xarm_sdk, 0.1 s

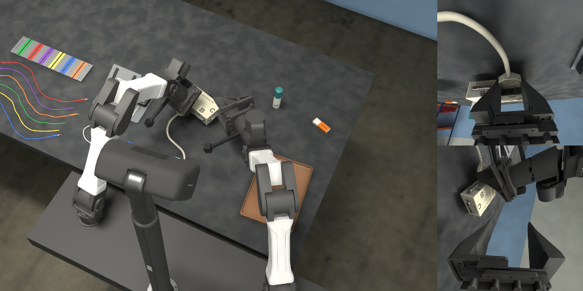R 509 100 166, 64 73 -23, 8 24 97, 75. L 531 239 32, 47 -17 -87, 31 95 -2, 39. Camera -383 -297 1634, 46 20 -87, 43 -90 2
right.set_servo_cartesian([509.2, 100.3, 165.7, 103.4, 5.6, 140.0])
right.set_gripper_position(850)
left.set_servo_cartesian([530.7, 239.4, 32.1, -178.4, 29.8, 163.0])
left.set_gripper_position(443)

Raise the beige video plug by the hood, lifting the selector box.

right.set_servo_cartesian([512.7, 103.3, 163.7, 103.6, 5.5, 140.0])
left.set_servo_cartesian([527.0, 238.9, 56.2, -174.6, 29.4, 164.6])
left.set_gripper_position(393)
